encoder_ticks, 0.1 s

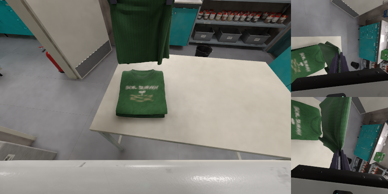R joints 116 7 -95 44 -92 81 -51, 707 -96 1226, 56 -2 -83, 83 -2 56, 7. L joints 115 12 -94 46 -91 80 -57, 713 130 1227, 56 -2 -83, 83 -2 56, 7. Torso joints 386. Base. Head 0 55. Camera 142 0 1344, 57 0 -82, 0 -100 0
3368,2122,969,2546,996,2967,1471,7,3362,2184,983,2570,1009,2954,1398,7,386,0,0,2048,2047,2673

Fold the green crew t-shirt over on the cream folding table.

3378,2146,973,2600,1005,2991,1498,7,3372,2209,985,2623,1018,2977,1424,6,386,0,0,2048,2047,2672
